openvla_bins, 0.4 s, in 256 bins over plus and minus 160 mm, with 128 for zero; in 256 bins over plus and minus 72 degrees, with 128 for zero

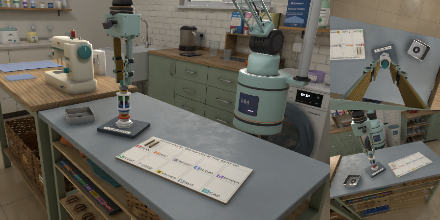R -164 -126 1115, -3 94 33, -70 -26 67, 40. Camera 477, 3 -94 -33

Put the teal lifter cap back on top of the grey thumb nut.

132 105 123 128 128 128 101
